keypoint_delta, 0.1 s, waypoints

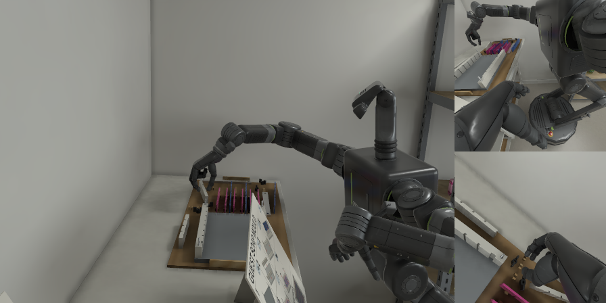R -67 558 1594, 0 100 -7, -100 0 -9, 21, tips 15 29 124, 24 65 125, 6 64 125, -10 40 66, -21 39 59. L 363 563 1063, 48 87 16, 31 0 -95, 96, tips 15 12 123, 21 -106 124, 4 -106 125, -13 -107 122, -28 -104 102. Base. Camera 659, 1 25 97, 100 -4 0

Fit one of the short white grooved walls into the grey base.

R499501537504499494495499497t501500501i500500500m500500500r500500500l500500500 L500500499499501500499501500 B500500500
